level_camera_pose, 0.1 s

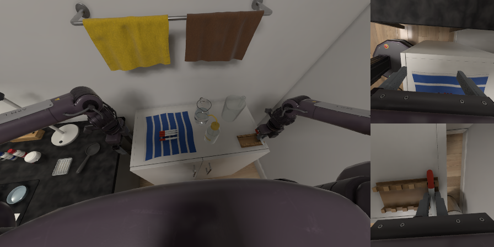R 447 662 327, 0 100 0, 99 0 14, 13. L -300 568 260, 0 100 0, -11 0 99, 110. Base. Camera 1041, 0 84 54, 100 0 0
R612665332500600500599500514013 L425642315500600500489500599110 B500500500

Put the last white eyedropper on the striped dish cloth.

R611659331500600500599500515010
